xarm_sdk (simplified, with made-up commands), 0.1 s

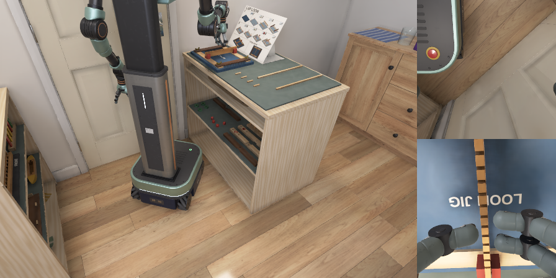R 500 -242 899, 2 -2 -100, 71 70 0, 12, tips 0 -16 129, 12 14 131, -12 14 131. L 81 286 609, 0 6 -100, 3 100 6, 126, tips 0 75 145, 12 -74 147, -12 -74 147. Base. Camera -1185 -607 1480, 75 20 -62, 26 -97 0
right.set_servo_cartesian([499.9, -242.3, 898.7, -179.9, 1.7, 134.6])
right.set_gripper_position(84)
right.move_thumb(0.0, -15.6, 129.2)
right.move_index(11.5, 13.9, 130.8)
right.move_middle(-11.5, 14.1, 130.7)
left.set_servo_cartesian([80.7, 286.4, 609.1, 176.6, -0.4, 178.5])
left.set_gripper_position(850)
left.move_thumb(0.0, 75.1, 145.4)
left.move_index(11.5, -74.1, 146.5)
left.move_middle(-11.5, -74.1, 146.5)
base.move(0.0, 0.0, 0.0)

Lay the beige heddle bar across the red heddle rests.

right.set_servo_cartesian([499.9, -242.0, 902.9, -179.8, 1.6, 134.6])
right.set_gripper_position(80)
right.move_thumb(0.0, -15.6, 129.0)
right.move_index(11.5, 13.8, 130.8)
right.move_middle(-11.5, 14.3, 130.8)
left.set_servo_cartesian([80.8, 286.3, 609.1, 176.5, -0.3, 178.5])
base.move(0.0, -0.1, 0.0)
